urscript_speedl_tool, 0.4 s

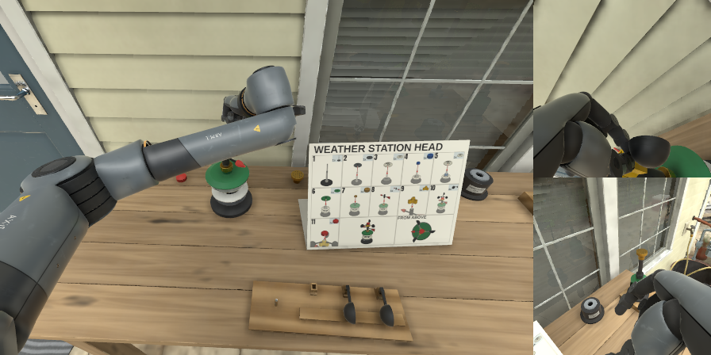R 588 241 316, -29 82 49, 92 9 39, 31, tips 17 14 124, 26 78 125, 6 43 75, -13 40 66. L -79 365 548, -33 94 7, 35 19 -92, 0, tips 17 -39 123, 24 -55 124, 6 -45 64, -14 -43 56. Base. Head 5 44. Camera 1403, 0 69 72, 100 0 0

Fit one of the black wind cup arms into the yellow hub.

speedl(in_tool([0.000, 0.000, 0.000, 0.00, 0.00, 0.00]), a=5) # right
rq_move(173) # right
set_thumb([0.000, 0.000, 0.000]) # right
set_index([0.000, 0.000, 0.000]) # right
set_middle([0.000, 0.000, 0.000]) # right
set_ring([0.000, 0.000, 0.000]) # right
speedl(in_tool([0.000, 0.005, 0.007, 0.00, 0.00, 0.00]), a=5) # left
rq_move(255) # left
set_thumb([0.000, 0.000, 0.000]) # left
set_index([0.000, 0.000, 0.000]) # left
set_middle([0.000, 0.000, 0.000]) # left
set_ring([0.000, 0.000, 0.000]) # left
set_base([0.000, 0.000, 0.000])
set_head([0.00, 0.00])
